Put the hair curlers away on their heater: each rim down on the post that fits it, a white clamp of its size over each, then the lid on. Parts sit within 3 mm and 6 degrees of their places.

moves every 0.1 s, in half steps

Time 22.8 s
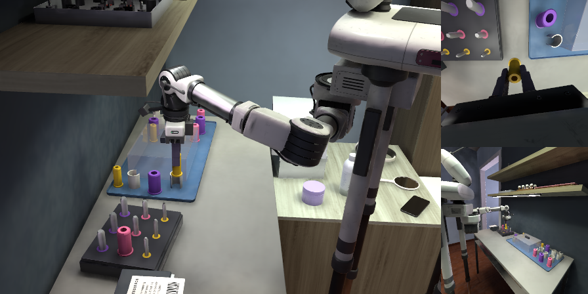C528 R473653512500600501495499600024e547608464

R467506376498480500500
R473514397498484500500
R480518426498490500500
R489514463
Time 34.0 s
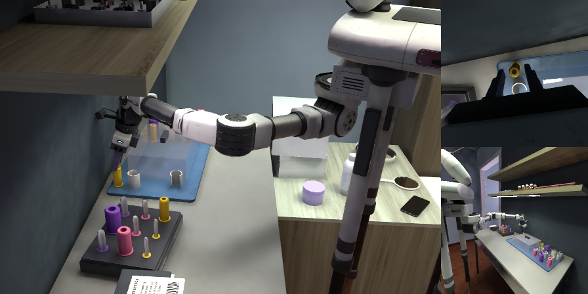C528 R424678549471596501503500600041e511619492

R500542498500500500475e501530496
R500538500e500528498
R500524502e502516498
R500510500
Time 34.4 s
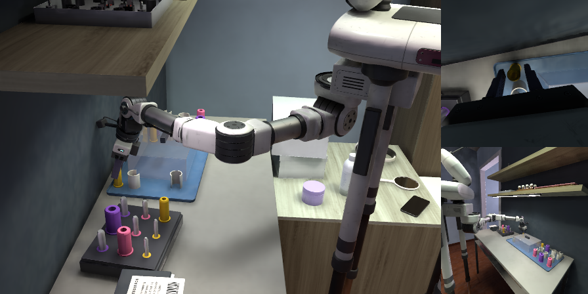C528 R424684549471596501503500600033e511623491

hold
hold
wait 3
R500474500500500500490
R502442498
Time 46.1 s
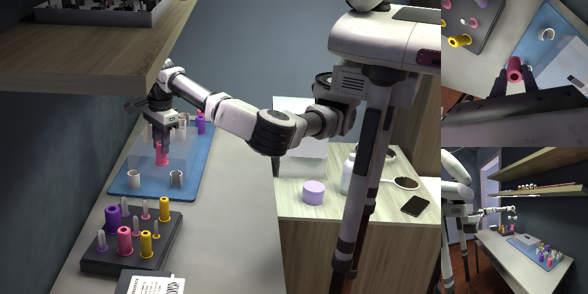C528 R461652528500600501437499578031e532608473

R474500367
R473500365
R475500364
R475502364
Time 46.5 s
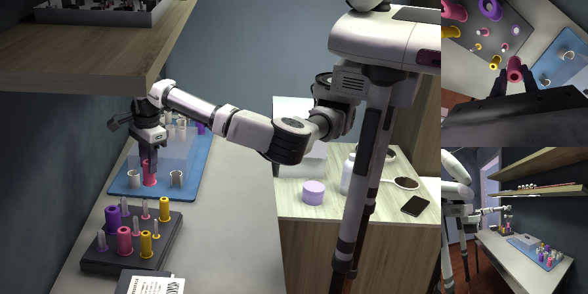C528 R457652504500600501438499578031e539610468

R474506370
R479512394
R485518428
R491514463
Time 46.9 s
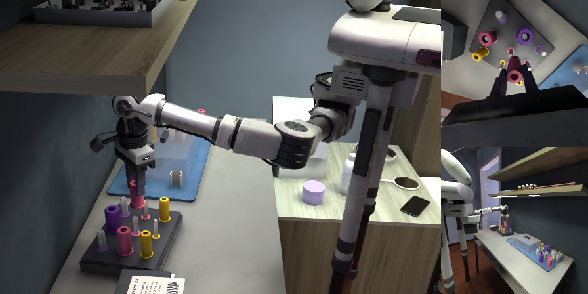C528 R452655479500600501437499578031e541612466

hold
hold
hold
hold
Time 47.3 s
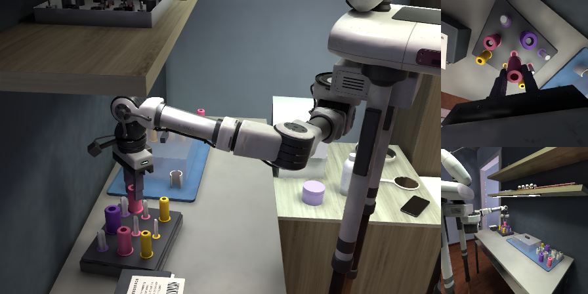C528 R452655478499600501437499578031e540612466

R498510500498500500500
R494522499496500501500
R496534499
R498538498
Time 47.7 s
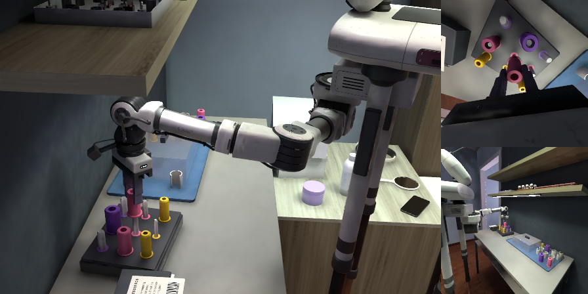C528 R451659478499600499438500578031e540613466

R500546500
R500552500
R500554500
R500548500500500500510
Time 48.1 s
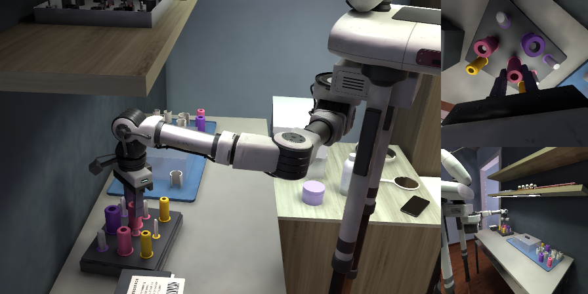C528 R451669477499600499437501578031e541618465

R500534500500500500508
R500520500
hold
hold
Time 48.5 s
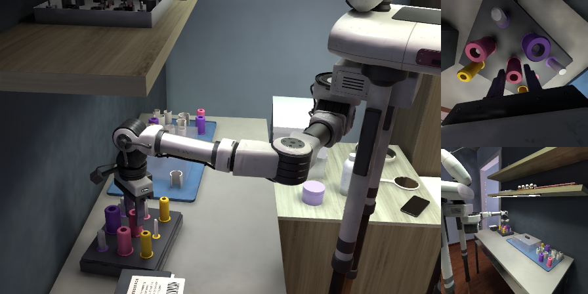C528 R451674478499600499438501578039e541621465

hold
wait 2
R500472500
R501444506
R507428537
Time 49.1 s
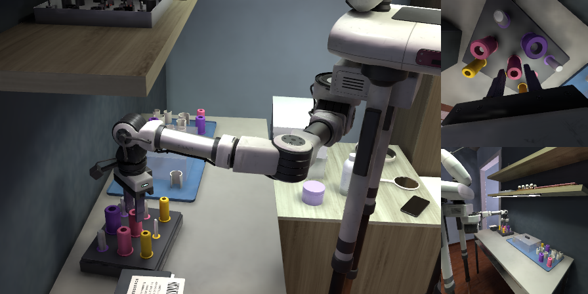C528 R451669478499600499437500578039e541618465

R516438576500500500515
R522464608
R525488624
R526506631
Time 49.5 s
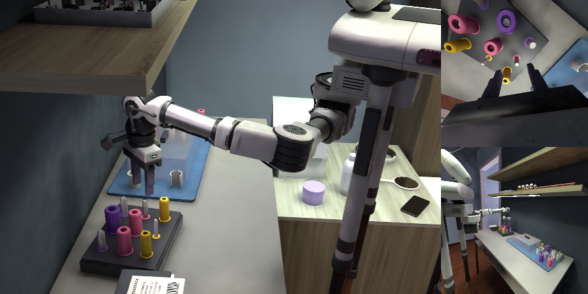C528 R455660496499600498437501578054e540613466

R526510633
R526510631
R526510631
R526510631
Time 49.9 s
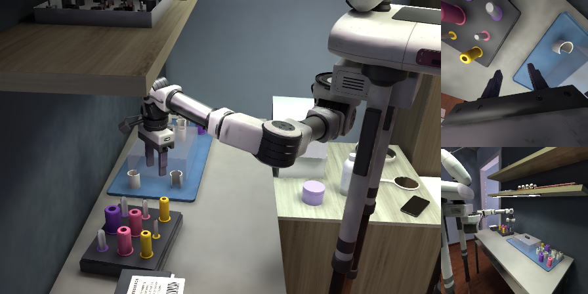C528 R460662523499600498437501578054e533613471

R526510631
R526510631
R526512631502500500500e442504551
R528512631e439508558
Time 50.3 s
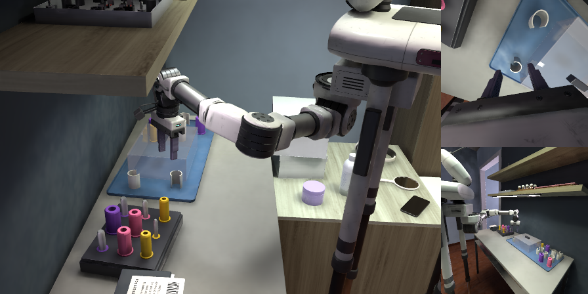C528 R466664549499600498437501578054e522612480

R526510631
R526508631502502500500
R526510630
R528510629502500500500
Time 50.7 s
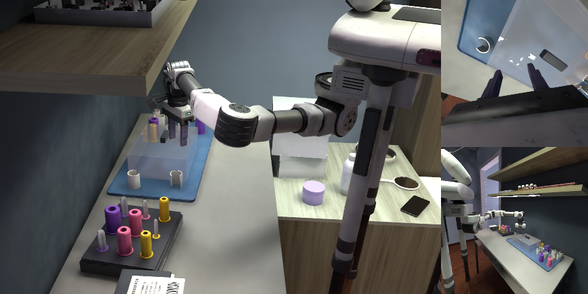C528 R471666575499600499438501578054e510612494

R526510631
R526510631502500500500
R526510631
R528508631
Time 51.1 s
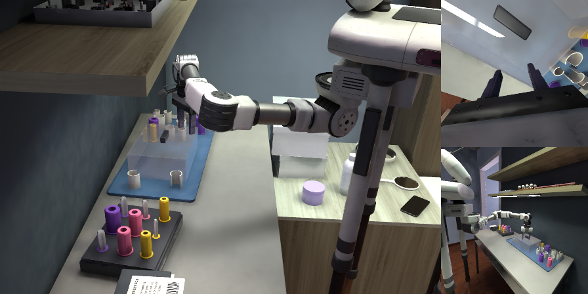C528 R476668598500600499438501578054e500612515

R528508631502500500500
R526510631
R526512631
R526512631
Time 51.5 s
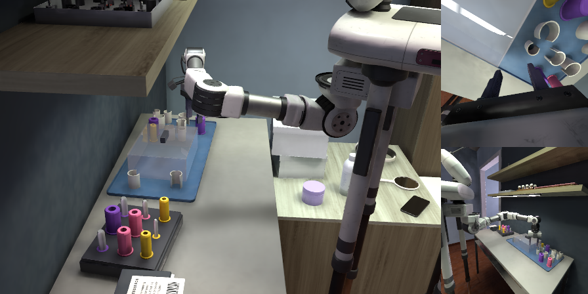C528 R482670628500600499438501578054e495612539

R527516625
R521520602
R515522572
R504516536
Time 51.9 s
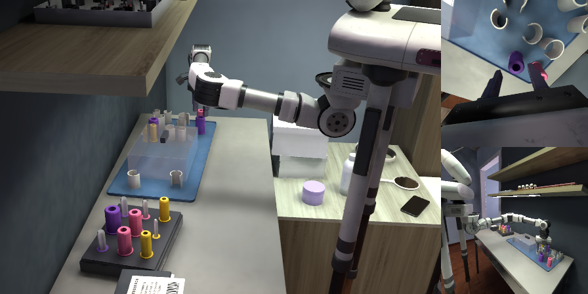C528 R486674647500600499438501578054e496615559

hold
R498500500
R500500500502500500500
hold
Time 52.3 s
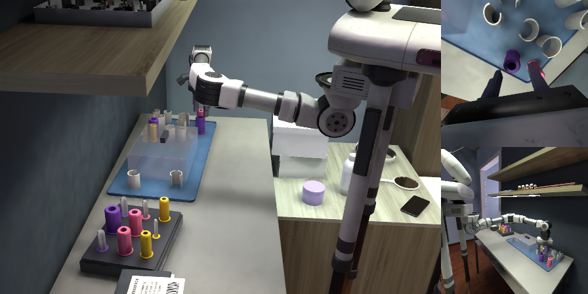C528 R486675650500600500438500578054e496615560

R499506496
R496516489
R496530487
R497542492
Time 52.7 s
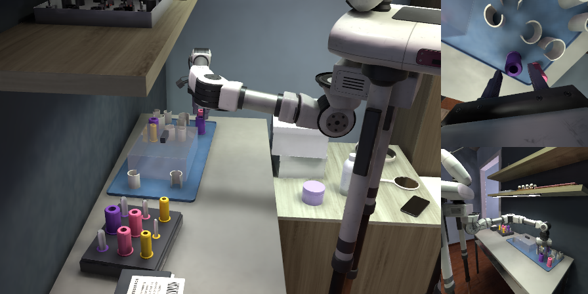C528 R486678648500600500438500578054e496617559

R498542498500500500475
R498532500
R500516500
hold
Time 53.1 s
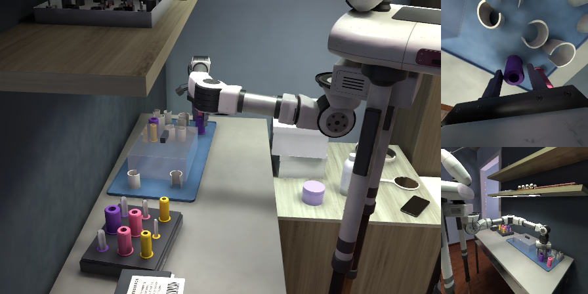C528 R486685648500600500438500578044e495620558

hold
hold
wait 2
R500470500500500500490
R500438498
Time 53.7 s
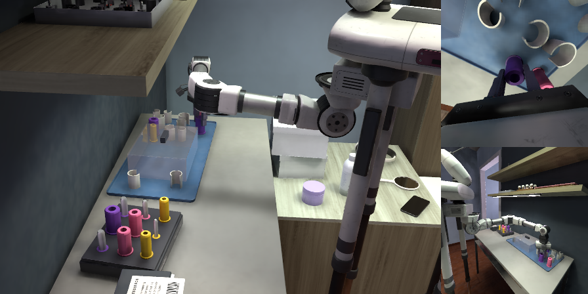C528 R486683648500600500438500578036e495619558

R498398488
R493382473
R484382448e504448455
R477402421e502460433
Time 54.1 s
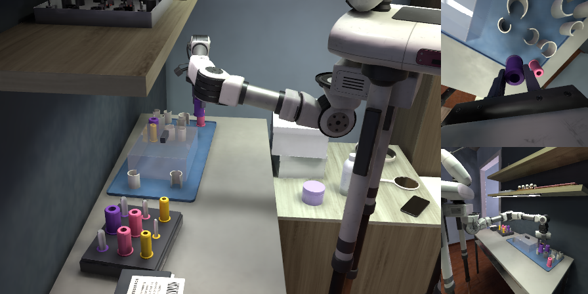C528 R484661643500600501438499578036e496609553

R469436396
R464464379
R462488369
R460498367
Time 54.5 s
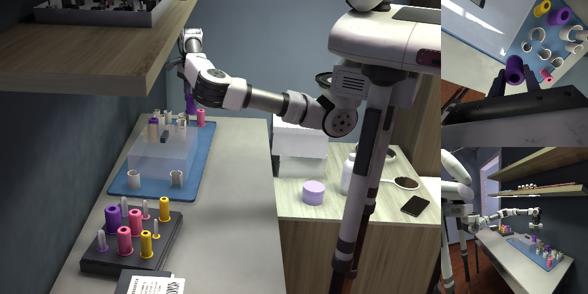C528 R477652620500600501438499578036e497605532

R460502369
R460502369498500500500
R462500367
R460498367
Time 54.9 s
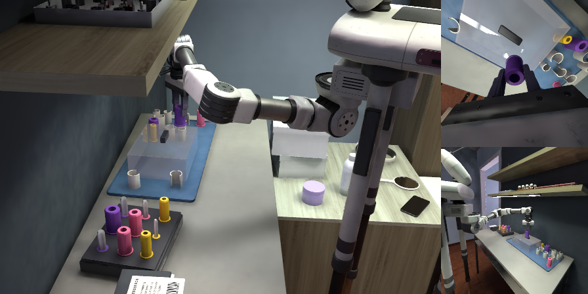C528 R470652597500600501438499578036e503607511

R460500367
R460500369
R462500369
R462500367
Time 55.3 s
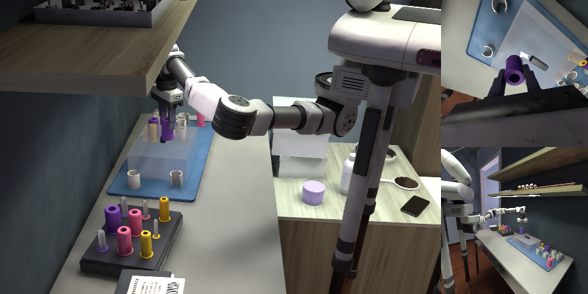C528 R461652568500600501438499578036e512609493

R460500367
R460500367
R460500369e545488455
R462500369e540478464
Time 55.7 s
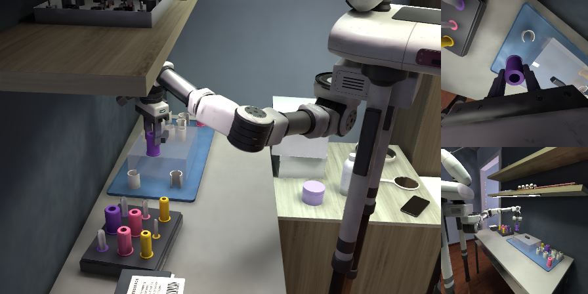C528 R453653541500600501438499578036e521610482

R462498369
R460500369
R460504367
R463506373
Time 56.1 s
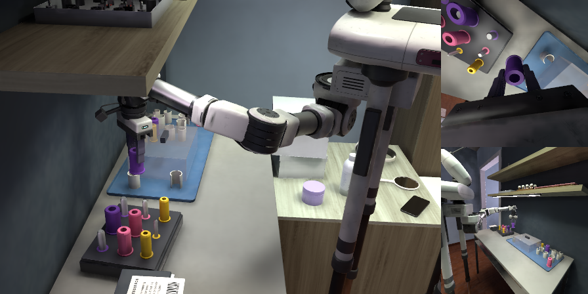C528 R445653515500600501438499578036e526609477

R471512396
R479516427498500500500
R487514462
hold
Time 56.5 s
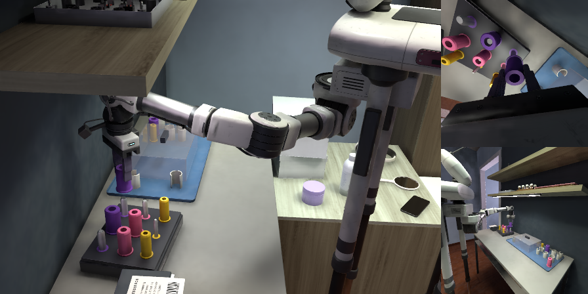C528 R441655498500600501438499578036e527610476

hold
hold
R498514498
R495528497
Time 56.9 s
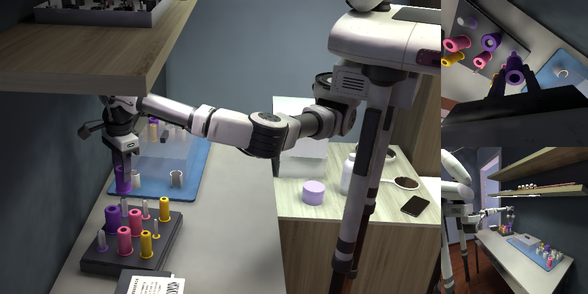C528 R441656498500600500438500578036e527611476

R496538499
R498538500
R500546500
R500554500
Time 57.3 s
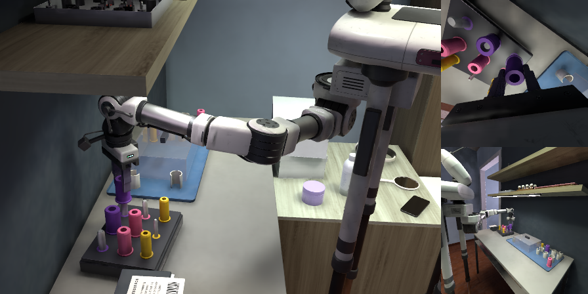C528 R440664498500600500438500578036e527615475

R500556500
R500548500502500500510
R500532500502500500509
R500518500
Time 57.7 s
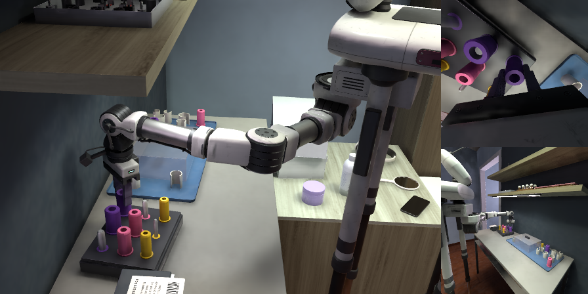C528 R440674498500600501438499578036e527620474

R500506500
hold
hold
hold
hold
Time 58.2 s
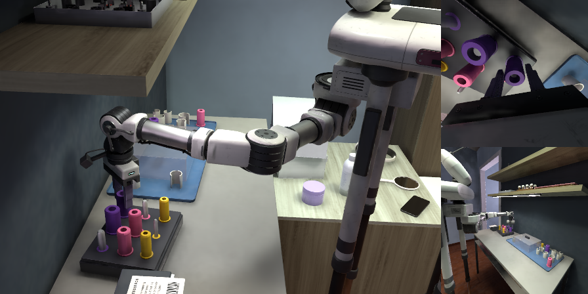C528 R440675498500600501438499578045e527620474

R500470500
R501442506500500500503
R508424535
R519432570
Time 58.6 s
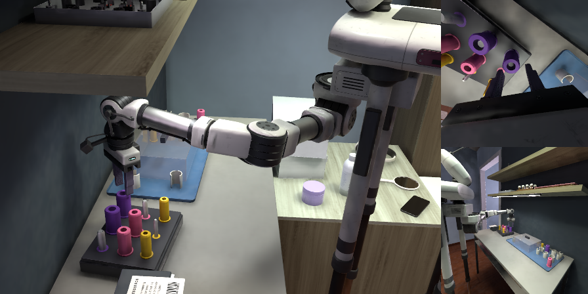C528 R441666500500600501437499578045e527615475

R529456602
R534480622
R536496632
R535500634500500500500
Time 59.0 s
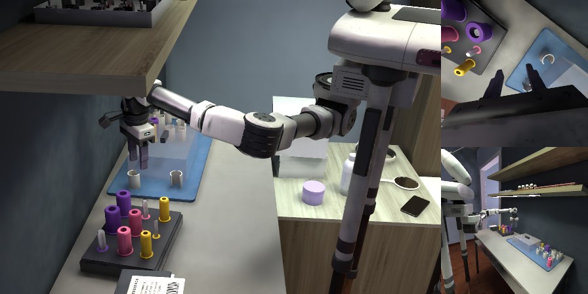C528 R448660526500600501438500578048e525611478

R537502634
R537500636
R537500634
R535500634
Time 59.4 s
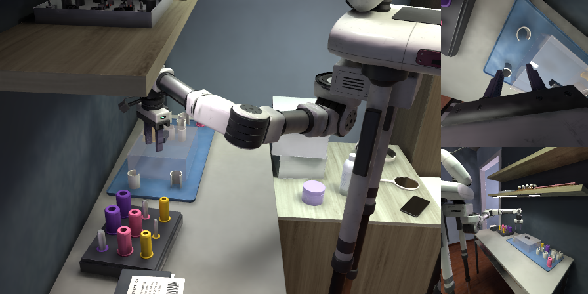C528 R455660553500600500437500578048e518610485

R537500634
R537500634
R537500634
R537500634
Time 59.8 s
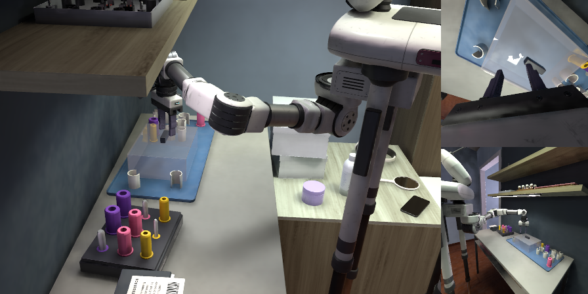C528 R462660580500600500437500578048e508608499

R537500634
R535500634
R535500634
R537500634
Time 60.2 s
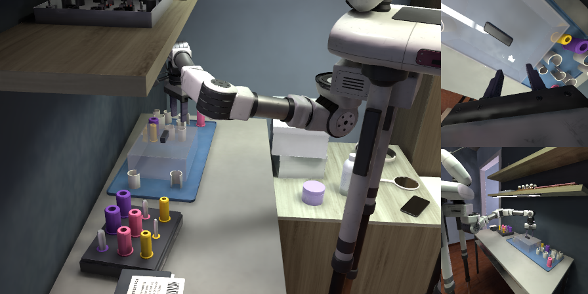C528 R470660606500600500437500578048e500606518

R537500634
R537500634
R537500634
R537500634
